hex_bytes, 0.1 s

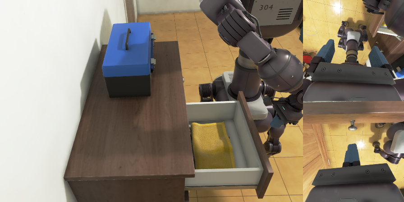R 447 801 728, -35 94 0, -15 -6 99, 0. L 558 490 842, 0 100 0, -100 0 1, 94. Camera 949, -4 66 75, 100 6 0

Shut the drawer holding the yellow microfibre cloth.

7AE7F48E3800800800FFC800801800800800800000
